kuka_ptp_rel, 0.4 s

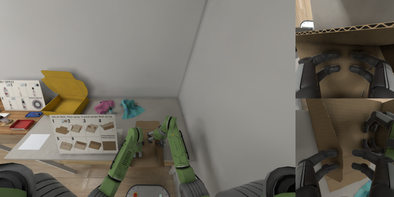R joints -12 -19 42 87 150 134 58, 414 -41 55, 0 34 -94, -1 94 34, 33, tips 18 -25 131, 18 24 131, -18 24 130, -18 -25 131. L joints -23 -27 44 85 135 127 -20, 370 73 -3, 1 0 -100, 100 4 1, 20, tips 18 19 127, 18 -18 127, -18 -17 127, -18 18 127. Torso joints 790. Base. Camera 111 0 781, 72 1 -70, 1 -100 0

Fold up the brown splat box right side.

R: PTP_REL {A1 -0.14, A2 0.07, A3 -0.30, A4 0.01, A5 0.28, A6 -0.46, A7 0.36}
R: GRIP(33.5)
R: SET_ring({ring_x 0.0, ring_y 0.7, ring_z -1.2})
L: GRIP(30.1)
